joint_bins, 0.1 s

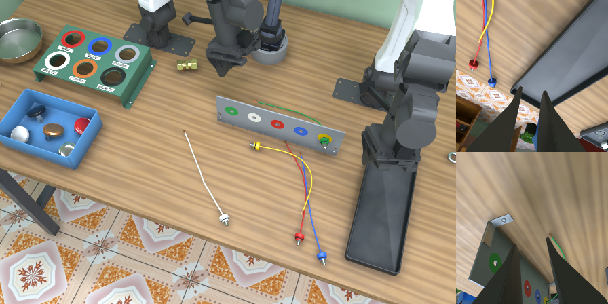R joints 67 -10 120 51 91 -10, 173 -62 93, 14 29 -95, -97 24 -7, 30. L joints -6 -10 110 60 88 18, 332 308 138, 35 0 -94, -36 92 -14, 22. Camera 831 192 911, -47 -18 -87, -34 94 -1

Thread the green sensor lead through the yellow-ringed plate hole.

127 127 127 130 128 128 104 128 128 128 128 128 128 72
